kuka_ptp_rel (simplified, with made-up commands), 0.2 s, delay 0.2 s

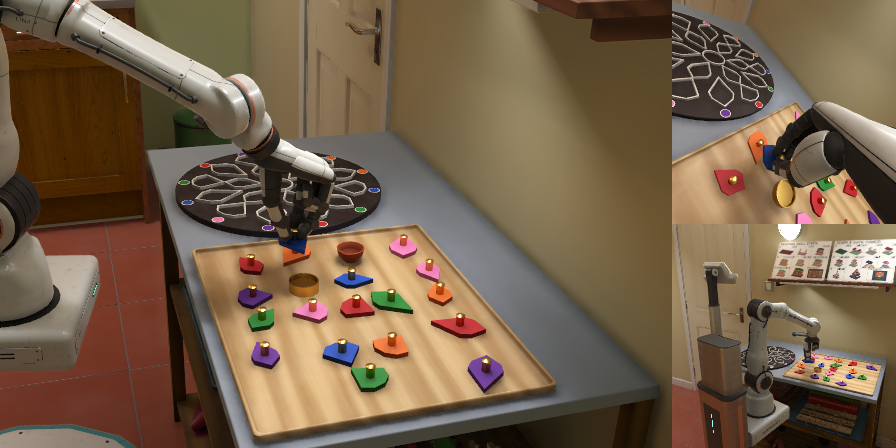R joints 9 -3 120 26 48 -83, 560 30 92, 1 -2 -100, 81 59 0, 4, tips 22 52 176, 34 76 177, 9 79 178, -14 61 80, -31 60 73. Torso joints 359. Base. Camera 508 -1400 789, 8 90 -43, 100 -8 2

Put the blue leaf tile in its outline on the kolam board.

PTP_REL {A1 -4.79, A2 0.49, A3 -0.52, A4 -1.13, A5 5.42, A6 -8.06}
GRIP(0.0)
